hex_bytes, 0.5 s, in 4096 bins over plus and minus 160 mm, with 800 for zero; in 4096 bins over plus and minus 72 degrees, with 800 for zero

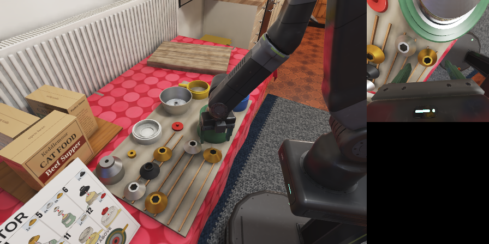R 118 578 513, 0 100 0, 99 0 12, 88. Base. Camera 687, 0 69 72, 100 0 0

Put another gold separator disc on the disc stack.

78D7DD9907FC7FF878326800800800
